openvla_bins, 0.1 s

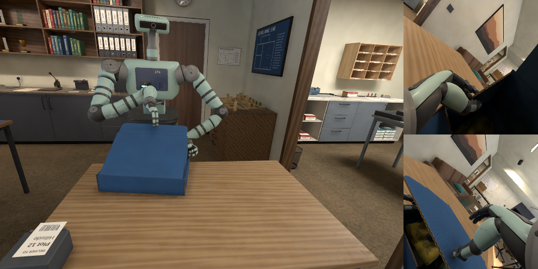R -242 -50 1001, 5 100 7, 34 5 -94, 69, tips 13 -2 104, 18 80 105, 4 80 105. L -73 97 1022, -36 27 -89, -91 -31 28, 10, tips 13 -24 104, 21 -47 107, 4 -46 103. Base. Camera 566, 5 -94 -35

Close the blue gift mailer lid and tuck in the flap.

128 128 128 128 128 128 223 128 128 128 128 128 128 128 128 128 128 124 135 128 128 128 96 127 126 128 128 129 130 128 127 129 128 128 128
